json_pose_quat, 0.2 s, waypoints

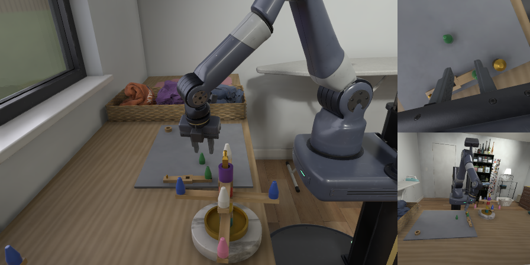R 471 47 109, -6 -33 -94, -98 18 0, 36. Camera 422 775 524, 8 -89 -44, -100 -6 -5
{"arm": {"position": [0.471, 0.047, 0.109], "rotation": [0.130, 0.630, -0.758, 0.109], "gripper": 0.036}}

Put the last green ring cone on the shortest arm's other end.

{"arm": {"position": [0.478, 0.016, 0.114], "rotation": [0.138, 0.572, -0.802, 0.099]}}
